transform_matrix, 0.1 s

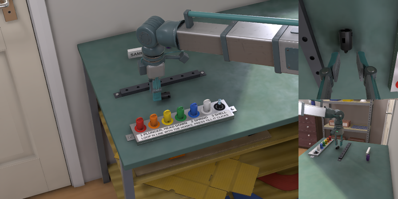R 655 -312 35, 0 0 -100, -32 95 0, 29. Base. Camera 523 847 1059, 10 -74 -67, -100 -9 -5
matrix: -0.946 -0.323 0.000 0.655 -0.323 0.946 -0.001 -0.312 0.000 -0.001 -1.000 0.035; gripper: 0.029
base: 0.000 0.000 0.000

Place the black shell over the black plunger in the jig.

matrix: -0.933 -0.324 -0.159 0.652 -0.319 0.946 -0.056 -0.313 0.168 -0.001 -0.986 0.050
